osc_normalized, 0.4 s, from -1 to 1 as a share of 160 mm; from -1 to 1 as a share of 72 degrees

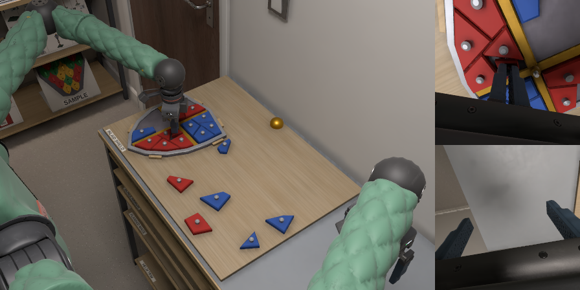R 622 -582 272, 0 0 -100, 0 100 0, 110. L 633 164 53, 0 0 -100, 67 74 0, 6. Base. Camera 82 -834 1084, 42 58 -70, 81 -59 -1

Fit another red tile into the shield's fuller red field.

[0.000, 0.000, 0.000, 0.000, 0.000, 0.000, -1.00, 0.002, 0.000, -0.026, 0.000, 0.000, 0.000, 0.64, 0.000, 0.000, 0.000]
